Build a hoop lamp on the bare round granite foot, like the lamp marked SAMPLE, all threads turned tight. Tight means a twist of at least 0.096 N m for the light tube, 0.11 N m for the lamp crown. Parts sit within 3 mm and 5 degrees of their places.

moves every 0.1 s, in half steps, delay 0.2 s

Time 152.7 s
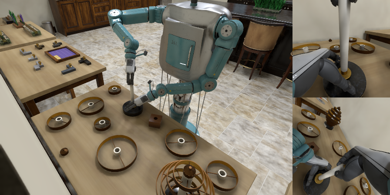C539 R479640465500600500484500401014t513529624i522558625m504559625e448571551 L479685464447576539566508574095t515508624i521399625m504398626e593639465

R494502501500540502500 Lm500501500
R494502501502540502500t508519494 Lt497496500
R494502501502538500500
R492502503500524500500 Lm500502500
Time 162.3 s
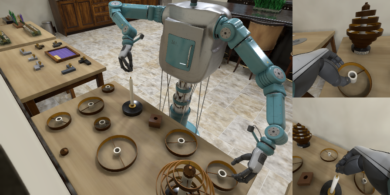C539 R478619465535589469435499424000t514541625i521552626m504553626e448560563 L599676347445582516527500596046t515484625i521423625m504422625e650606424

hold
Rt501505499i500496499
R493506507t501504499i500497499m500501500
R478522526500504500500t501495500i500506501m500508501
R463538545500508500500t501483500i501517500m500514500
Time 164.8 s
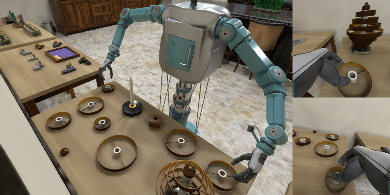C539 R425671525521587456410499456040t515519625i521574625m504574625e465581602 L599676347445582516527500596046t515484625i521423625m504422625e650607424

R486512516498504500500
R497504505500502500500
hold
hold
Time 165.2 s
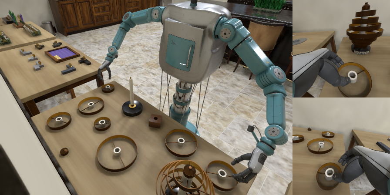C539 R422675531520587454409500459040t515519625i521574625m504574625e467586604 L599676347445582516527500596046t515484625i521423625m504422625e650607424

R507520491
R513540480
R516552473
R512550474
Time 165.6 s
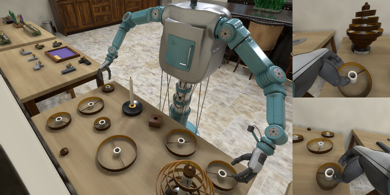C539 R423677529520587454409500459040t515519625i521574625m504574625e467589602 L599676347445582516527500596046t515484625i521423625m504422625e650607424

R511542478
R507532483
R505518491
hold
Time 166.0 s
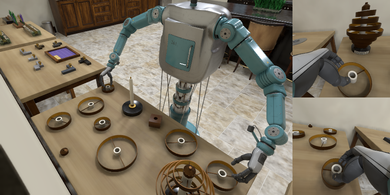C539 R425686524520587454409500459040t515519625i521574625m504574625e468596599 L599676347445582516527500596046t515484625i521423625m504422625e650607424

R500500500
hold
hold
Rt500506500i500496500m500495500
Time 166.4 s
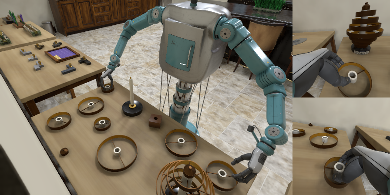C539 R425689523520587454409499459040t515519625i521574625m504574625e468598597 L599676347445582516527500596046t515484625i521423625m504422625e650606424

L502500502500500502500
Rt500506500i500496500m500495500
Rt500505500i500496500m500495500
Rt500500499i500496500m500500499
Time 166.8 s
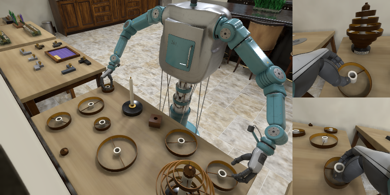C539 R425689523520587454409499459033t515523625i521571625m504571625e468598597 L599676347445582516527500596046t515484625i521423625m504422625e650607424

R500500500500498500500t500505499i500499500m500499500
Rt501512497i500496499m500497499
Rt502519495i499492497m500495498
R500500500i499490497m500494498
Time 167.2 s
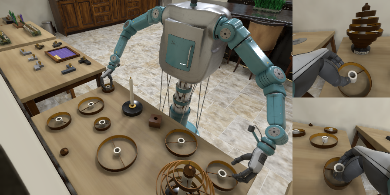C539 R425689523520587455409499458030t515524625i521570625m504569625e468598597 L600676347445582516527500596046t515484625i521423625m504422625e650607424

R500494500500498498500t501516496m500493498
R500466498t500511498i500493499m501494499
R503434493500496500500
R514420484500494502500i500494499
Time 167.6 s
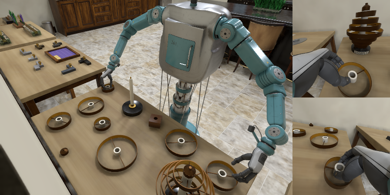C539 R425688523521587455409500458027t516527624i521569625m504569625e468598597 L600676347445582516527500596046t515484625i521423625m504422625e650607424

R524420474500492500500t500513496i499493498m500494498
R531424465502490500500t500515496i499492498e484436503
R536424460502488500500t500517495i499491497m500493497
R543422455502488500500i500491498
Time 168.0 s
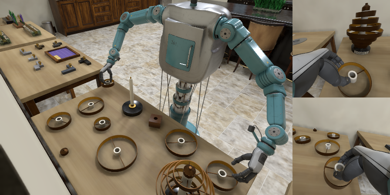C539 R428673520522587455411499454027t516527624i521568625m504569626e462583599 L600676347445582516527500596046t515484625i521423625m504422625e650607424

R547420450500488500500
R550418445500486500500
R552416443502486502500
R553418441502486502500
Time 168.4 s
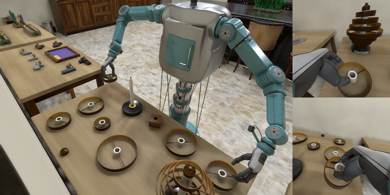C539 R438654509526587459416500446026t515527624i522568625m504569625e461572600 L600676347445582516527500596046t515484625i521423625m504422625e650607424

R553418441500486500500
R553420439500488500500
R557426436500488500500
R560432434500486500500
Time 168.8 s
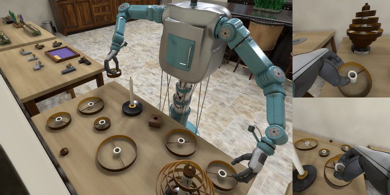C539 R449637497529588463422500438026t515527624i522568625m504569625e459569597 L600676347445582516527500596046t515484625i521423625m504422625e650607424

R563440429500486500500
R567450424500488502500
R568462422500488502500
R569474424500488500500
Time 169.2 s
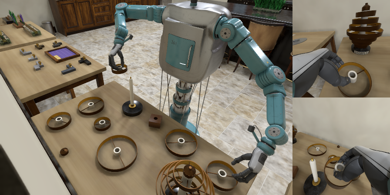C539 R462623482532588466428499431026t515527624i522568625m504569625e453567585 L600676347445582516527500596046t515484625i521423625m504422625e650607424

R562486433500490500500
R548496448500492500500
R526500472
hold
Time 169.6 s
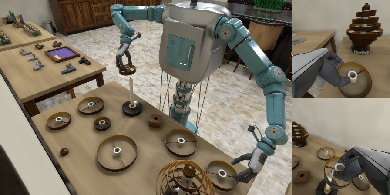C539 R476619467534589469434499425026t515527624i522568625m504569625e448567567 L600676347445582516527500596046t515484625i521423625m504422625e650607424

hold
hold
R502518500503500504500 L500500500
R504538499503500508500
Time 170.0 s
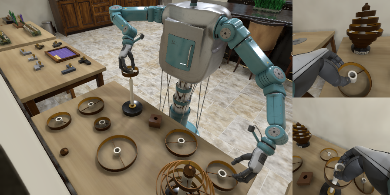C539 R478619465534589469434499425026t515527624i522568625m504569625e448567565 L600676347445582516527500596046t515484625i521423625m504422625e650607424

R502546500503500508500
R500546500
R500548500e501520494
R500556500e501522494
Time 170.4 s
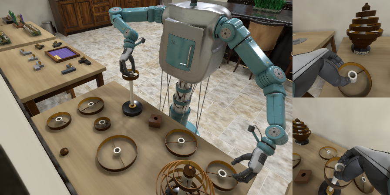C539 R478625465531591471434498425026t515527624i522568625m504569625e448570563 L600676347445582516527500596046t515484625i521423625m504422625e650607424

R500570500
R500586500t500513497i499493498m501493498
R500596500
R498604502t500514496i499492498 L498504500
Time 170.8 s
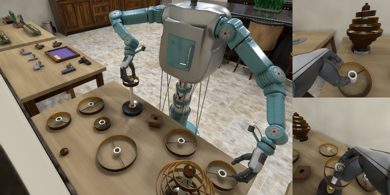C539 R478640465531591472434498425026t515527624i522568625m504569625e449579561 L600676347445582516527500596046t515484625i521423625m504422625e650607424

R500606502t500511498i499495499m500495499e516558487 L486520504
R500604500t500513497i499494499m500494499 L475538508498500500500
R500594500t500514496i499492498m500493498 L469548509
R500582500t500516495i500491497 L469548509
